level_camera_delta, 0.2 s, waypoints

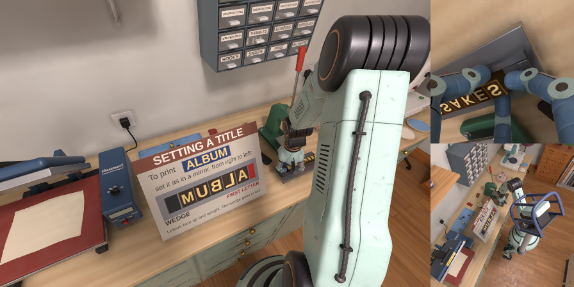R 299 666 472, 16 99 6, -80 9 59, 20, tips 0 -22 147, 10 6 143, -18 11 147. Base. Head -25 47. Camera 1570, 0 74 68, 100 0 0

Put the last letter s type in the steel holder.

R500500500500500500506t500499500i503502500m497502500
